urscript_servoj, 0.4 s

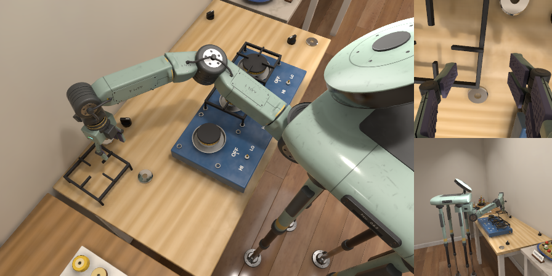R joints -11 112 -91 70 -68 97 60, 624 446 105, -1 -1 -100, 39 -92 0, 68. Torso joints 603. Base. Camera 59 518 983, 38 -32 -87, -65 -76 0
servoj([-0.1939, 1.9587, -1.5865, 1.2277, -1.1933, 1.6913, 1.0399])
rq_move(111)
set_torso([0.603])
set_base([0.000, 0.000, 0.0000])

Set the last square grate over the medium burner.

servoj([-0.2780, 1.9343, -1.6285, 1.1297, -1.2162, 1.6725, 1.1156])
